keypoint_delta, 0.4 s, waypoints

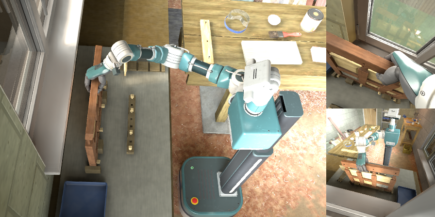R -166 1283 805, -4 94 -34, -100 -4 -1, 5, tips 15 37 122, 21 61 125, 4 53 123, -12 55 120, -28 77 110. Base. Camera 1615, 8 86 50, 100 -10 0

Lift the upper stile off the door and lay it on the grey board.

R488496496514499507524503507t503522491i499484495m500499500r500499500l500500500 B500500500
